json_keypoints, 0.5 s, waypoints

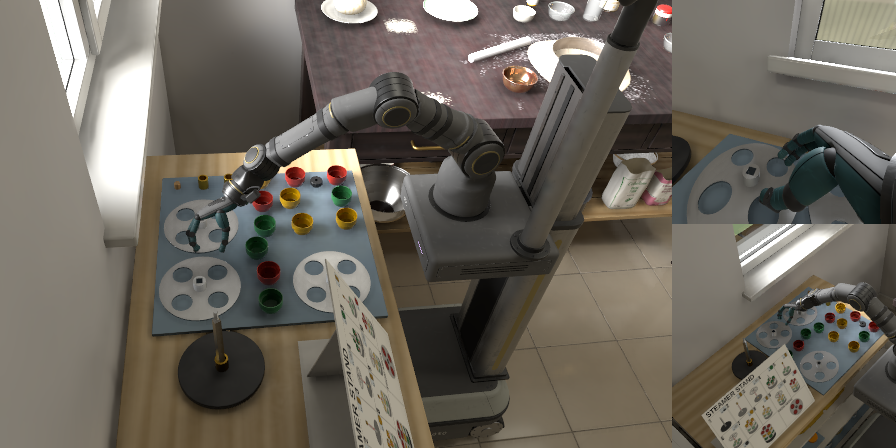R 652 96 90, 8 59 -81, 99 -14 0, 41, tips 12 13 105, 18 66 105, 3 66 105. Base. Camera 581 995 1095, -15 -68 -72, -99 14 8
{"arm": {"points": [642.4, 25.8, 186.6, 622.2, 100.6, 90.0, 682.8, 91.8, 90.0], "thumb": [12.4, 12.6, 104.5], "index": [17.7, 66.3, 105.4], "middle": [3.1, 66.5, 105.4]}, "base": [0.0, 0.0, 0.000]}

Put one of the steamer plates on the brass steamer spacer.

{"arm": {"points": [642.6, -135.4, 174.9, 637.0, -57.8, 78.6, 694.6, -78.0, 78.3], "thumb": [12.6, 13.1, 104.5], "index": [17.5, 66.7, 105.2], "middle": [3.2, 66.6, 105.4]}}
